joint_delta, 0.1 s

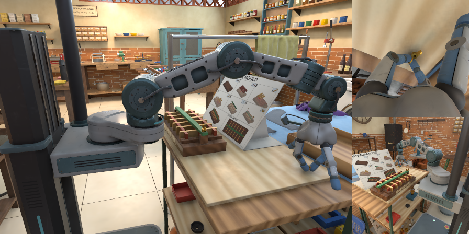R joints 45 -32 60 52 0 67 1, 686 -238 813, 0 0 -100, 97 -24 0, 0, tips 0 -9 157, 121 0 141, 0 9 157, -121 0 141. Torso joints 542. Base. Camera 123 -736 1187, 22 92 -31, 97 -23 -1

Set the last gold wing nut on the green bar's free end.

R497503477501500522500500t500507496i493500506m500488493r507500505 B500500500
